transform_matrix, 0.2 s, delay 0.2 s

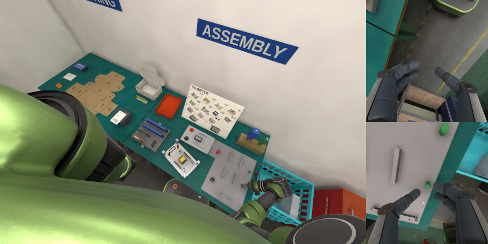R 295 -349 48, 0 0 -100, 24 -97 0, 26, tips 0 -22 145, 12 21 147, -12 21 146. L 125 635 150, 0 0 -100, -97 -23 0, 29, tips 0 24 145, 12 -22 146, -12 -22 146. Base. Camera 93 25 1015, 45 18 -87, 36 -93 0
right matrix: 0.972 0.237 0.001 0.295 0.237 -0.972 -0.001 -0.349 0.001 0.002 -1.000 0.048; gripper: 0.026; thumb: 0.000 -0.022 0.145; index: 0.012 0.021 0.147; middle: -0.012 0.021 0.146
left matrix: 0.229 -0.973 0.000 0.125 -0.973 -0.229 -0.002 0.635 0.002 0.001 -1.000 0.150; gripper: 0.029; thumb: 0.000 0.024 0.145; index: 0.012 -0.022 0.146; middle: -0.012 -0.022 0.146
base: 0.000 0.000 0.000

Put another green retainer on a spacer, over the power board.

right matrix: 0.972 0.237 0.001 0.296 0.237 -0.972 -0.001 -0.348 0.001 0.001 -1.000 0.032; gripper: 0.018; thumb: 0.000 -0.018 0.145; index: 0.012 0.017 0.146; middle: -0.012 0.018 0.146
left matrix: 0.229 -0.973 -0.001 0.125 -0.973 -0.229 -0.003 0.635 0.003 0.002 -1.000 0.150; gripper: 0.030; thumb: 0.000 0.024 0.146; index: 0.012 -0.023 0.146; middle: -0.012 -0.023 0.146
